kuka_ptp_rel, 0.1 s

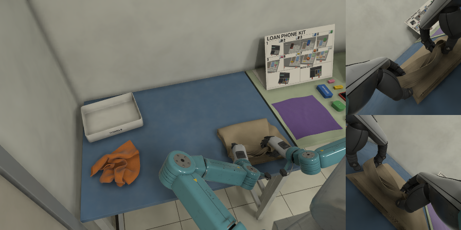R joints 91 38 -102 129 9 -80 97, 521 -82 844, 36 10 -93, 92 13 38, 18, tips 15 34 123, 21 68 125, 4 66 125. L joints 109 27 -122 127 15 -76 116, 523 56 843, 36 -11 -93, -92 14 -37, 32, tips 15 -23 124, 21 -70 125, 4 -70 125. Torso joints 201. Base. Camera 19 415 1781, 66 -11 -75, -23 -97 -6

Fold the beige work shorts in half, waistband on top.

R: PTP_REL {A1 0.57, A2 0.37, A3 0.38, A4 0.67, A5 2.49, A6 0.08, A7 -0.22}
R: GRIP(19.9)
L: PTP_REL {A1 0.35, A2 0.10, A3 0.49, A4 0.50, A5 2.21, A6 0.28, A7 -0.61}
L: GRIP(32.6)
